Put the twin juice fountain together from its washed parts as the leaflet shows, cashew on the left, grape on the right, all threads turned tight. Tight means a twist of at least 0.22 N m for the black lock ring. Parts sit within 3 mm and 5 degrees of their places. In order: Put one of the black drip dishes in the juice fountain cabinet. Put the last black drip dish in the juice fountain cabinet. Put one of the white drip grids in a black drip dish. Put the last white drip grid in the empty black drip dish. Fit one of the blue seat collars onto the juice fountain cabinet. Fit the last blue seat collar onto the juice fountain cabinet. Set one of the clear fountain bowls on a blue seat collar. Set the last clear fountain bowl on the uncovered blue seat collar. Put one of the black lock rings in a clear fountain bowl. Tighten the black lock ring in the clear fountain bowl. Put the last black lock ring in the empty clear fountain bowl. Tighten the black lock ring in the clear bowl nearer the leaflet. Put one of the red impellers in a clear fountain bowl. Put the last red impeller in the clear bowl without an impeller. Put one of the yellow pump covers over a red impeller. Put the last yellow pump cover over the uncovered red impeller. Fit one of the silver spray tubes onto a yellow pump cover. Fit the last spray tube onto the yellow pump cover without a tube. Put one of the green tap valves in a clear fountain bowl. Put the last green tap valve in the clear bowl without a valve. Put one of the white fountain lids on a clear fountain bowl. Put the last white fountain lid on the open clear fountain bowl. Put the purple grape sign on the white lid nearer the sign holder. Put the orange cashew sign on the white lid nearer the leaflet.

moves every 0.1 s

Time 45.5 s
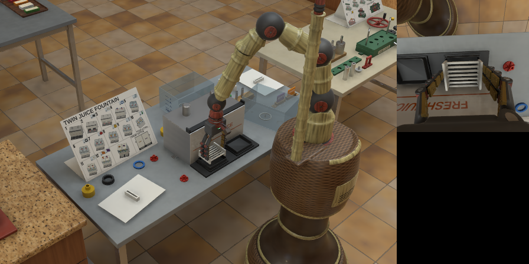C536 R524873722499600501426500433099e575711719

R502503500
R501504500
R501504500
R501503500
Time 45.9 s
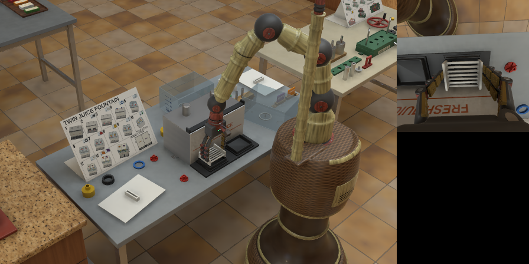C536 R524875722499600501426500433099e573713719

R501503500
R501503500
R502504500
R501503500
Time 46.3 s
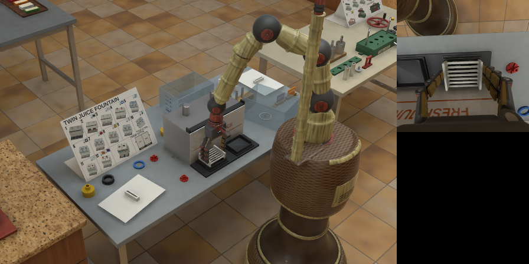C536 R524877722499600501426500433099e571714719

R501503500
R501503500
R501503500
R501502500
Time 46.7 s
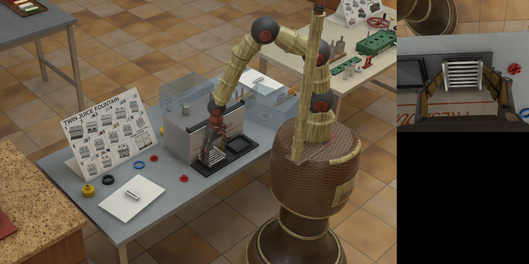C536 R524880722499600501426500433099e570716719

R501503499
R502502499
R502500500
R501498500
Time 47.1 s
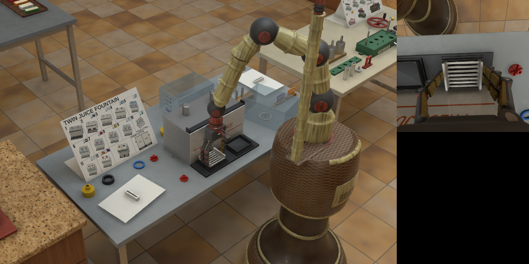C536 R524881722499600501426500433099e569716719

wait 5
R502499500500500500511
hold
hold
hold
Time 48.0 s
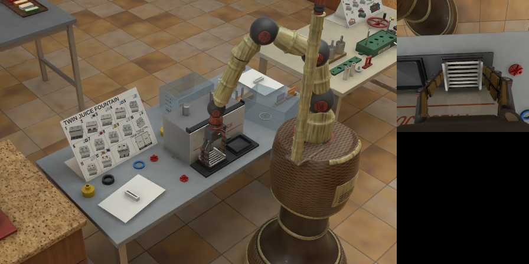C536 R524881722499600501426500433099e569716719

hold
R501498500
hold
hold
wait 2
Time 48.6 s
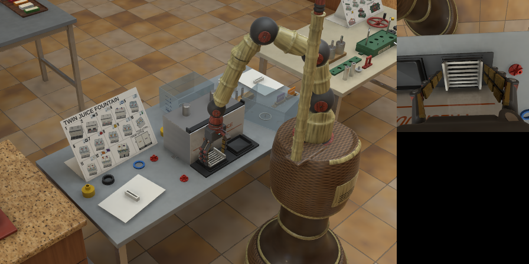C536 R524881722499600501426500433110e569716719

R501489500
R501477500
R501461502
R502449504500501500508
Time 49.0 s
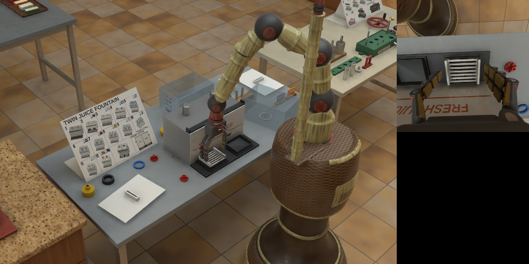C536 R524872723499600501426500433110e575710719

R502441507500502500500
R503439510500504499500
R503440516500506499500
R504443523500508499500
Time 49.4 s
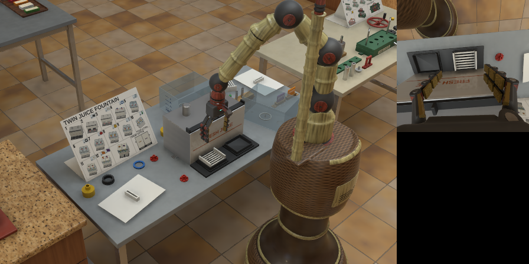C536 R525847727498600501422499437111e593697719

R505450534500511499500
R506459544500515499500
R507469553500518499500
R508477558500520499500
